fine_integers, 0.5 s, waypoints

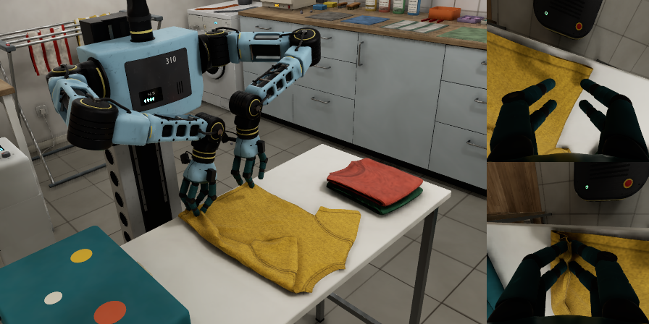R 337 -76 29, 0 -31 -95, 0 95 -31, 0, tips 18 -6 132, 19 9 132, -19 8 132, -19 -8 132. L 350 109 47, 0 0 -100, -31 95 0, 35, tips 19 26 131, 19 -26 131, -19 -25 131, -19 26 131. Base. Camera 1207 -603 688, -69 55 -47, 65 76 -6
33666,-7589,2891,67,31024,-4864,0,1797,-600,13151,1857,936,13205,-1857,783,13244,-1857,-794,13249,34979,10948,4665,-4934,31003,-42,3510,1868,2552,13078,1857,-2577,13078,-1857,-2539,13076,-1857,2580,13087,0,0,0

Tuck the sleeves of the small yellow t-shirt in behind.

33672,-7594,2878,66,31027,-4867,0,1840,2732,10641,1857,-3699,9090,-1857,-3880,8957,-1857,3845,8881,47364,9114,8861,-11291,29290,-79,3283,1868,2457,13070,1857,-2444,13078,-1857,-2583,13113,-1857,2441,13089,-4,0,1
